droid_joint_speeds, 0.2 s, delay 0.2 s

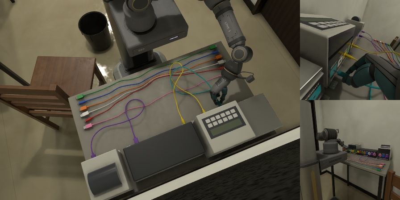R joints -85 92 -78 87 46 58 120, 518 173 53, 50 -2 -86, -5 -100 -1, 1, tips 13 30 105, 13 49 106, 6 38 53. Torso joints 575. Base. Camera 732 -175 974, -34 9 -94, 37 93 -5

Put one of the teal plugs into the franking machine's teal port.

[0.12, 0.01, -0.02, -0.19, -0.04, 0.19, 0.13, 1.00, -0.001, 0.017, -0.006, 0.004, -0.023, -0.011, 0.000, 0.000, 0.000, 0.000, 0.000, 0.000, 0.00]
